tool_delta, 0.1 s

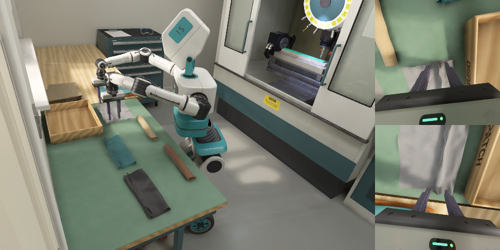R -507 803 1588, 0 100 -1, -86 0 -50, 47. L -388 803 1381, 0 100 0, -87 0 -50, 47. Base. Camera 837, 4 51 86, 100 -8 0

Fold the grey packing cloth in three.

R500495498500500500500 L500495497 B500500500
